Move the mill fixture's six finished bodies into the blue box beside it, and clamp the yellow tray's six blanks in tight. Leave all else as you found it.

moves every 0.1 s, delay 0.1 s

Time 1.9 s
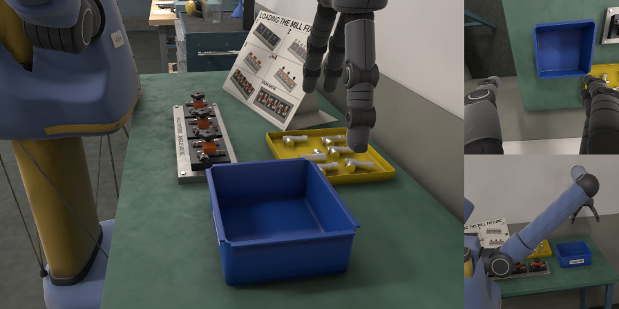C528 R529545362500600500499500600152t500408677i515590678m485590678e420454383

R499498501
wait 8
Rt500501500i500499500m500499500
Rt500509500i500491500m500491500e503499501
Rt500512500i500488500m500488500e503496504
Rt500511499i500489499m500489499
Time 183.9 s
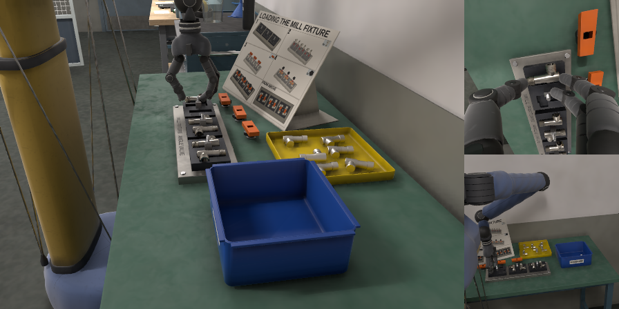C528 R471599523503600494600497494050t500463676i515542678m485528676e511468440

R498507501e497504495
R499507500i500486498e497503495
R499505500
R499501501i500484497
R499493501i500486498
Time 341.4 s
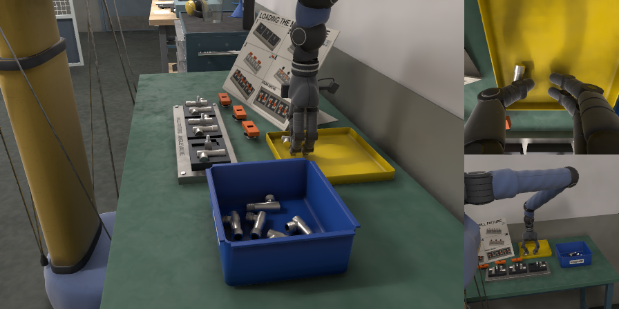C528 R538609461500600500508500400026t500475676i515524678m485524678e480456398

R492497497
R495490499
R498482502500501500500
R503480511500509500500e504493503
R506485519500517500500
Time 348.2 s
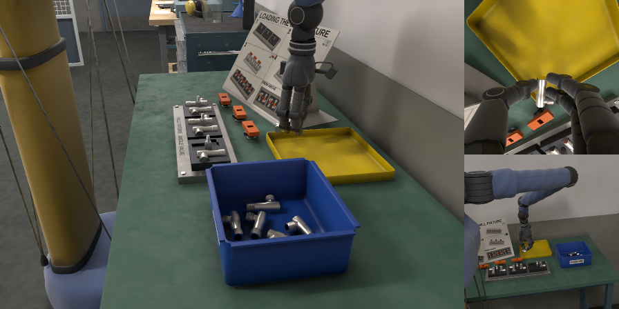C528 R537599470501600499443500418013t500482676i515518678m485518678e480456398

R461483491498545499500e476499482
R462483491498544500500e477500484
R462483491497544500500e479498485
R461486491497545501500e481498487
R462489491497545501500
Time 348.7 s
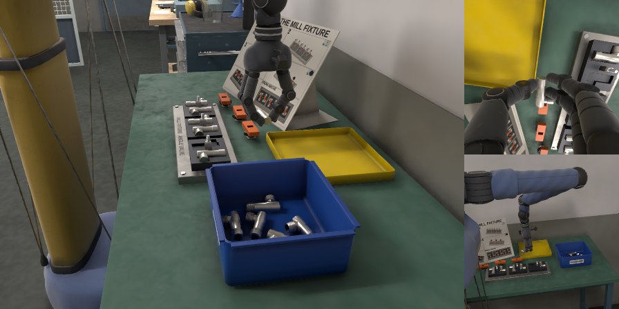C528 R517591465502600494401501484013t500482676i515518678m485518678e467454388

R461492490497545502500
R460496489497546502500
R460498490498547502500e477502488
R459499489498548503500e474499486
R460499489498547503500e470501485
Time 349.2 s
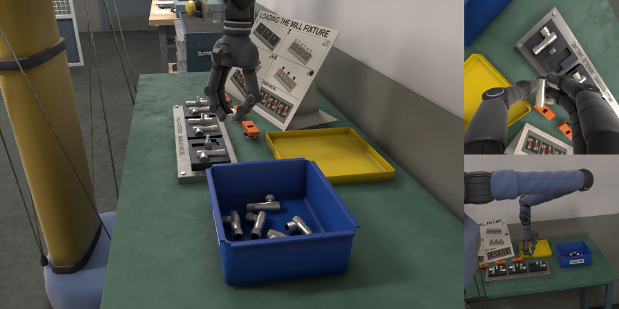C528 R496588459494599492422501563013t500482676i515518678m485518678e455455381

R461499490499545503500e466501485
R467502492499538503500
R480507496500523502500
R492512499500510501500
R498510500
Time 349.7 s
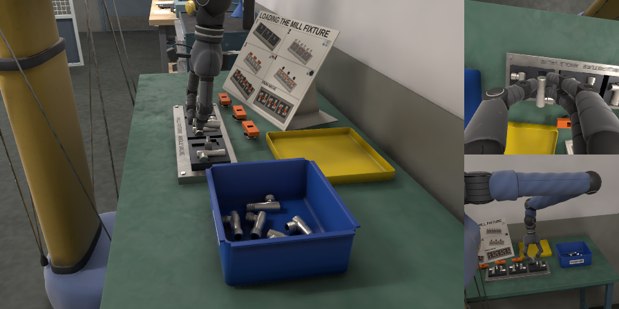C528 R479590454486599497482500598013t500482676i515518678m485518678e442456375

R499505501
R499501501
hold
hold
hold
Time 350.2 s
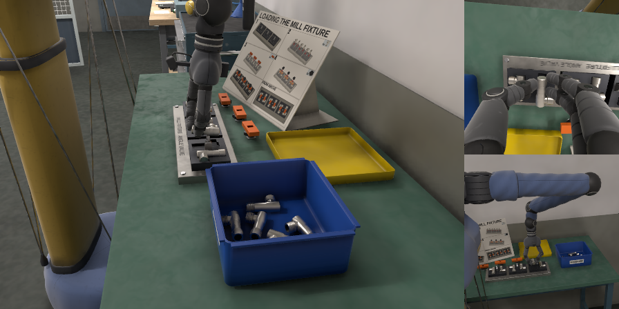C528 R478594454485599497484500599013t500482676i515518678m485518678e442457375

hold
hold
R499499501
R499501502499500499500
R498503502
R498504502499500499500
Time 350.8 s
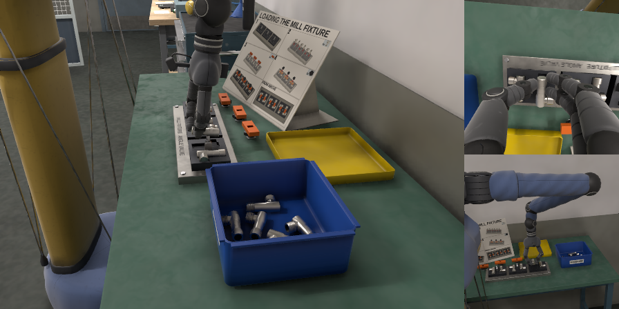C528 R478594454486599497484501599013t500482676i515518678m485518678e443457376

R499504501
R499503501
R499503501
R499503501
R499503502
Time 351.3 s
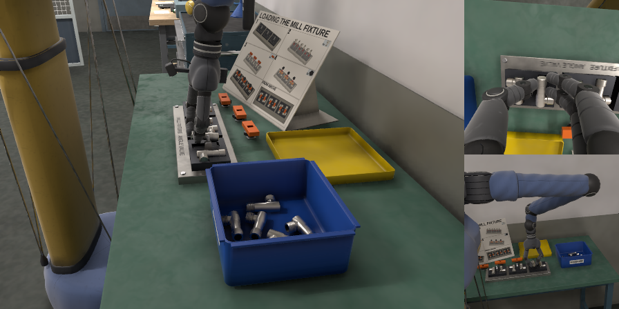C528 R478598454486599496484502599013t500482676i515518678m485518678e444459376

R499503502
R499504501
R499504501
R499503501
R499503501
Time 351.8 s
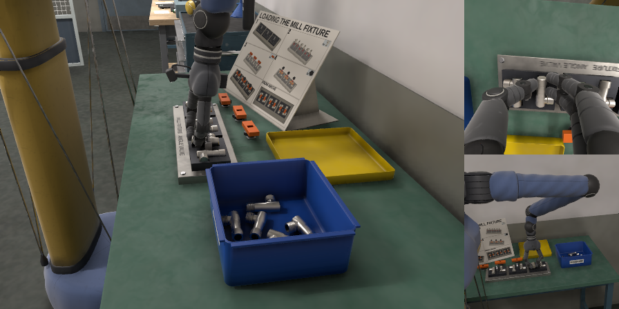C528 R478601454486599496484501599013t500482676i515518678m485518678e445460377

R500502501
R499497501
hold
hold
hold
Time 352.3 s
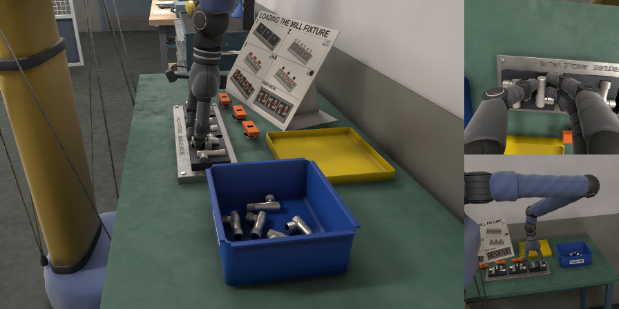C528 R478601454486599496484501599013t500482676i515518678m485518678e444460377

R499498501
hold
R500498501
R501498501
R502498501
hold
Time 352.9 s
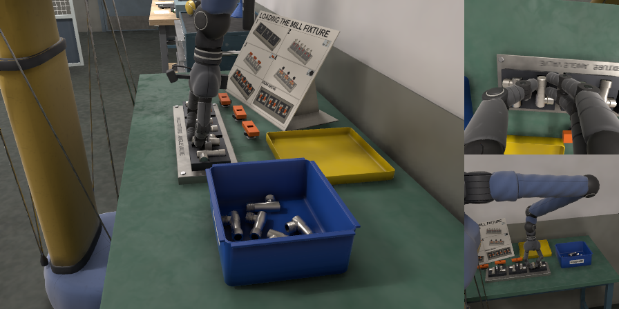C528 R478601454486599496484502599013t500482676i515518678m485518678e445461377

hold
Rt500517493i500486495m500485494
Rt500507497i500495498m500494498
Rt500499500i500501500m500501500
Rt500498500i500502500m500502500
R499491501t500497500i500503500m500503500
R499482501t500497500i500503500m500503500
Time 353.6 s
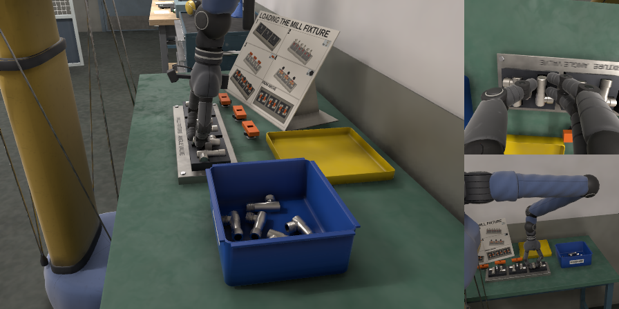C528 R479601454486599496484502599017t500480676i515520678m485520678e445460377

R499476501m500503500
R499474504t500496500i500504500m500504500
R500475515500498501500t500488500i500512500m500512500
R503478529500497502500t500480500i500519500m500519500e524496510
R506487543500496503500t500475500i500525500m500525500e542500519
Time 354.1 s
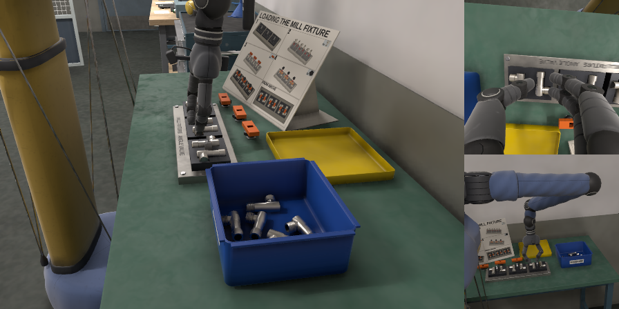C528 R479589456487599497483501599031t500473676i515526678m485526678e443457376

R508495552500496503500t500478500i500522500m500522500e551506526
R508499557501495503500m500514500e555508533
R507498557501495503500e557499537
R507498555501496502500e555497541
R506498555501496502500e550503543
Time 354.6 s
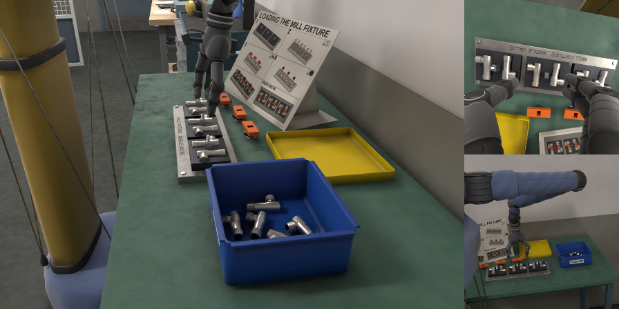C528 R483586482482598496475499597087t500445676i515554678m485554678e472458392

R506499555501495502500e545508543
R507498555501495502500e542507544
R507500556501496503500
R508502555501496503500
R507510554501495502500e535506549
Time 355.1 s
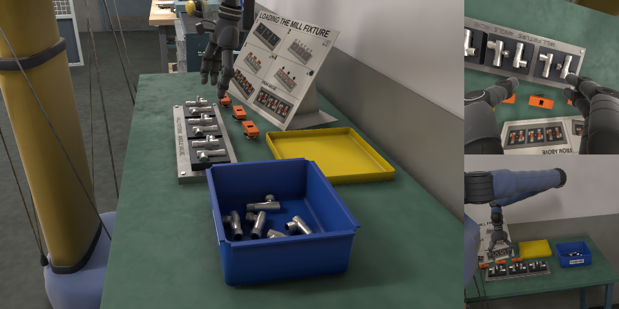C528 R488586511479598496468497595088t500444676i515554678m485554678e498461417

R507516551501495501500e534500552
R506520547501496501500e528505550
R505520542501497502500
R503516531501498501500
R502510521501499500500
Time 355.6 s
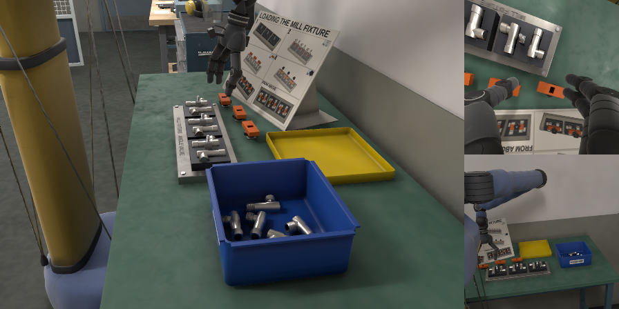C528 R491595537475597494461495592088t500444676i515554678m485554678e515465445

R500506512501499500500
R500503507
hold
R499499502
hold
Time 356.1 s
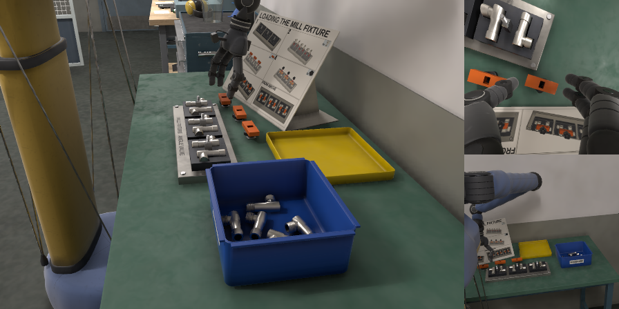C528 R492599543474597495459494591088t500444676i515554678m485554678e517469451

R499499501
hold
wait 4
R499506501
R498514501
R498517501499499500500
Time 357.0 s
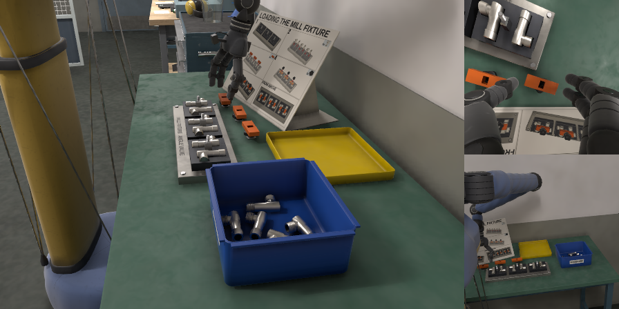C528 R492601543474597495459494591088t500444676i515554678m485554678e516470451

R499515500
R499510501
R499506501t500505501i500496500m500496500e499503499
Rt500513501i500488500m500488500e500499499
Rt500512500m500488500
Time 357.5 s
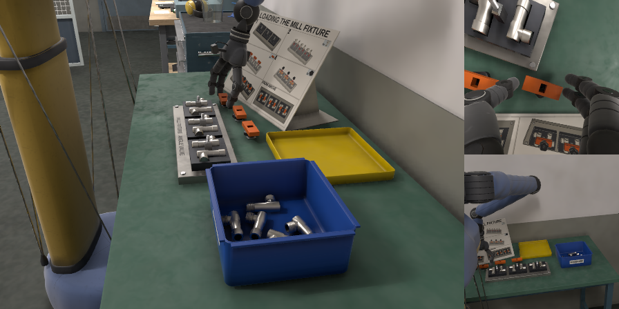C528 R492607543474596494458495591083t500447677i515552678m485552678e516474453

Rt500505500i500495500m500499500
Rt500502499i500501499m500499499
Rt500508498i500497499m500493499
Rt500514498i500492499m500487499
hold
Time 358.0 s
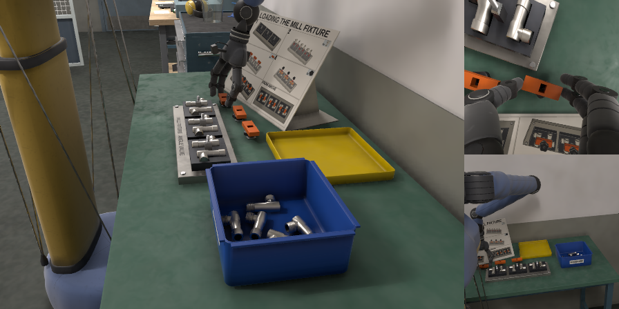C528 R492607543474597494458494591069t500455676i515543677m485548678e516474453

Rt500516498i500490499m500482498
Rt500515497i500492499m500479497
Rt500515497i500494499m500478497
R499498501
R499491501m500480498
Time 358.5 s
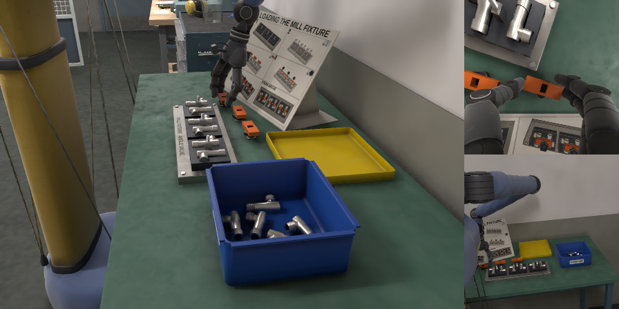C528 R492607543474597494458494591060t500457676i515531676m485550678e516474453

R498483500t500513498i500501500m500481498
R495477494
R490474486t500512498m500480497
R484472477500501500500
R479472471e487480465
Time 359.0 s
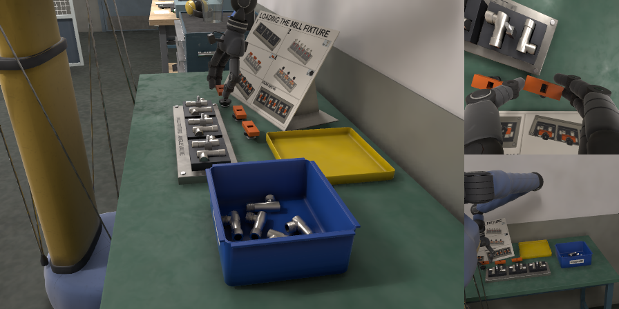C528 R490598539475597494459495591061t500458676i515532676m485550678e516469449

R476477465e483483462
R475484463e480488461
R476494466e479495463
R479501471e481500471
R484503479
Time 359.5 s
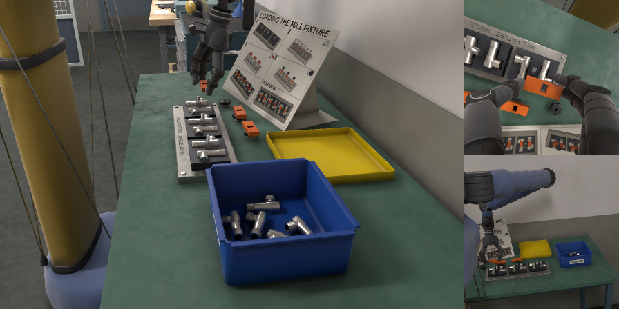C528 R478590521475597495459494591061t500458676i515532676m485550678e507462430

R489502487
R493501493
R496500496
hold
hold
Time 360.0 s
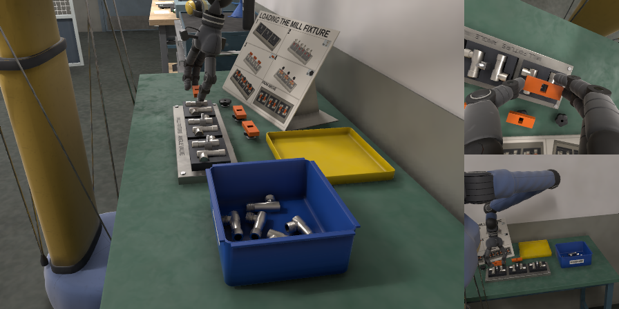C528 R473592514475597495459494591061t500457676i515532676m485550678e502463423

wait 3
R500499501
R500501500
R500502499
R499503500500499500500
R499503501
R499503501
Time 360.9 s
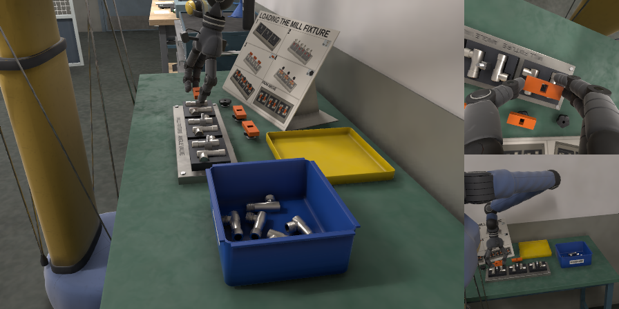C528 R474593514474596494459494591061t500457676i515532676m485550678e502464423

R499503501
R499504501
R499504501
R499503501
R499503501
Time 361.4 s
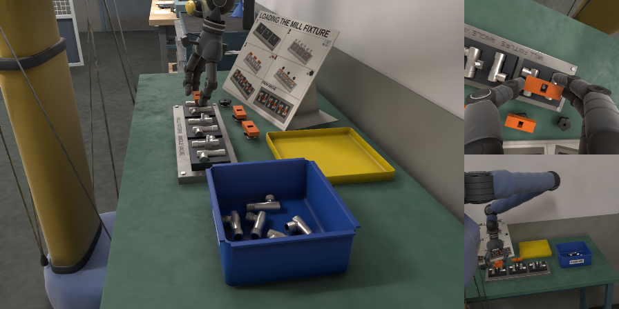C528 R474596514474596494458494591061t500457676i515532676m485550678e502466423

R499503501
R499503501
R499503501
R499504501
R500504501
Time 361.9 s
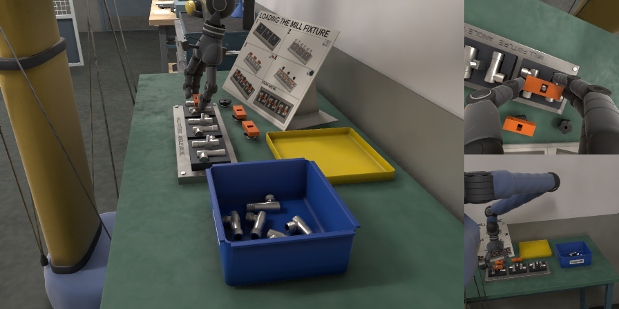C528 R474598514474596494458494591061t500458676i515532676m485550678e501467424

R500503501
R499502501
R499502501
R500498501
hold
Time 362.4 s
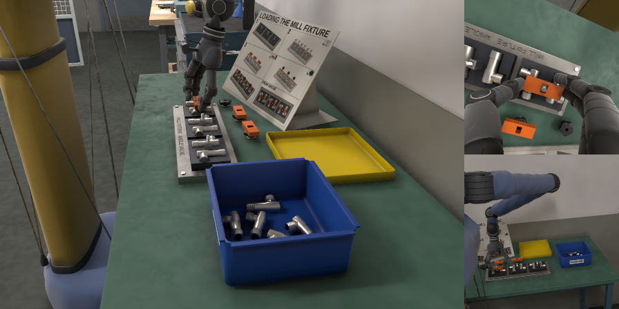C528 R474600514474596495458494591061t500457676i515532676m485550678e501469423

hold
hold
hold
hold
R499498501
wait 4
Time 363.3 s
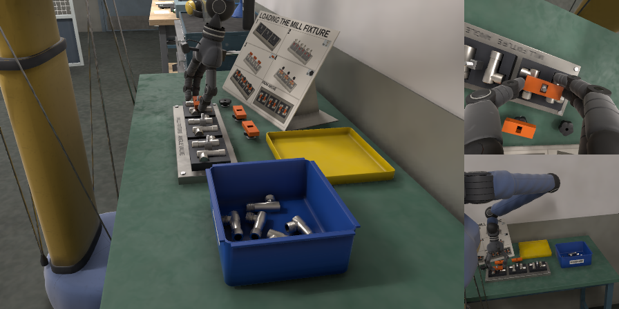C528 R474600514474596494458494591061t500457676i515532676m485550678e501469423

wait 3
R499499501t500509499m500485499
Rt500503500m500495500
R500499501t500499500i500501500m500501500
Rt500498500i500502500m500502500
Rt500497500i500504500m500503500
R499498502t500496500i500505500m500504500
R499491501t500491500i500517501m500509500
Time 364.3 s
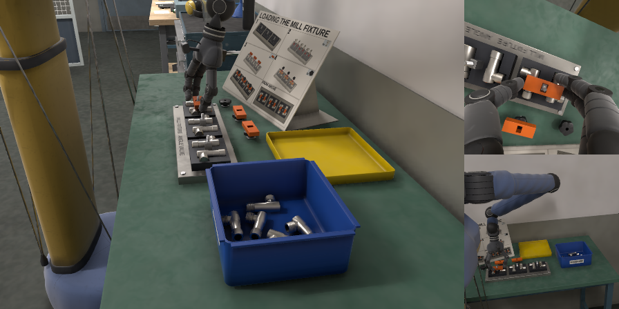C528 R474600514474596494458494591067t500454677i515535676m485553678e501469423

R499482501i500516502m500505500
R500478503500493499500i500513501m500501500
R501479507500485499500t500505500i500494501m500496500
R504484512500472498500t500512500i500488500m500489500e521487527
R507490515501461497500t500512500i500488500m500488500e525489536
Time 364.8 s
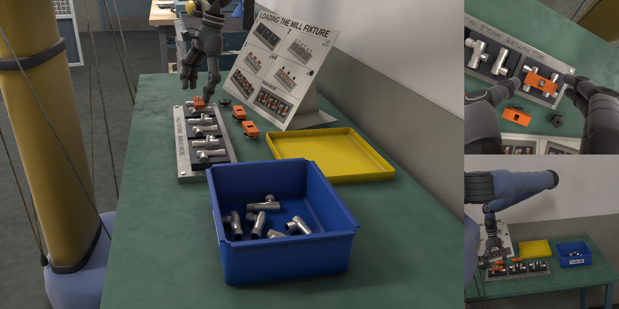C528 R475591515477597491445494583079t500449677i515547678m485556678e504464426

R508493516502454497500t500512500i500495500m500488500e524490538
R507494516502453497500t500505500i500495500m500488500e522489539
R507495516503453497500t500505500i500495500m500488500e523475541
R507497515503453498500t500504499i500497499m500499499e518478534
R508497515504453499500t500510498i500493499m500497499e509487520
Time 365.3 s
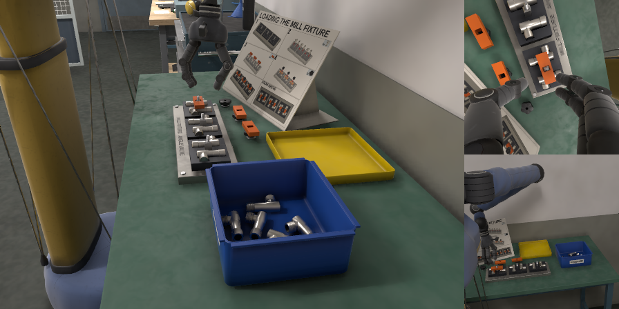C528 R480589523494598483401496515051t500463677i515535678m485538678e517456447

R507498515504453500500t500502500i500499500m500498500e504494510
R508499515504454500500t500504499i500496499m500493499
R508499515504455500500t500496501i500502501m500497501
R508499514504456501500e493507484
R507499514503456502500
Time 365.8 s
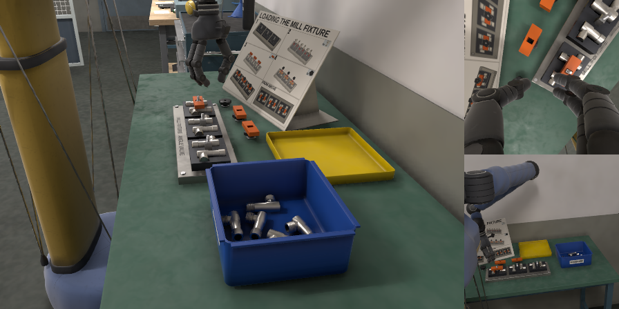C528 R485588531506599489424497435044t500467676i515532678m485534678e520452455

R507501513503457502500
R508503513503458502500
R507507513502459503500e495504490
R507512513502459503500e496505494
R508516514502459503500e498505498
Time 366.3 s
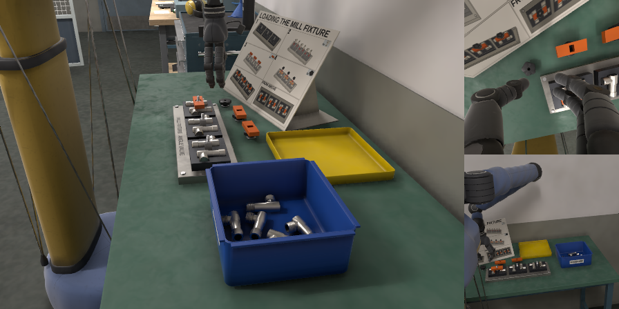C528 R489591537505600497491498400047t500465677i515534678m485534679e519455451

R508518513501460503500
R506518512500462503500
R504513509500471502500
R503508506500481501500
R501504504501489501500
